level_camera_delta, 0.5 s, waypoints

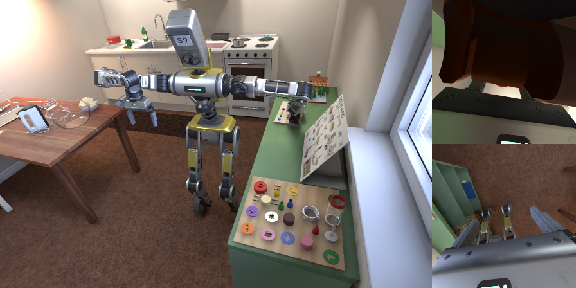R -386 525 933, 0 100 0, -95 0 32, 110. L 469 786 1411, 36 43 83, -92 0 40, 60. Base. Camera 831, -6 59 81, 100 10 0

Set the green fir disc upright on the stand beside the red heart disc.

R500500500 L499477501500500500500 B500500500
